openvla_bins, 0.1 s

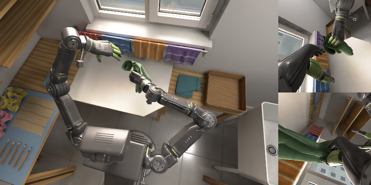R -7 -135 833, 13 -73 67, -99 -9 10, 1, tips 15 36 126, 19 51 126, 5 52 126, -12 46 120, -27 53 109. L -159 -178 736, 3 19 98, -99 12 1, 90, tips 15 6 124, 21 -99 126, 4 -99 125, -12 -100 122, -28 -99 105. Base. Camera 1887, -7 -39 -92

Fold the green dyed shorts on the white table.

128 128 128 128 128 128 0 128 128 128 128 128 128 128 128 128 128 128 128 128 128 128 128 128 128 128 128 128 240 128 128 128 128 128 128 128 128 128 128 128 128 128 128 128 128 128 128
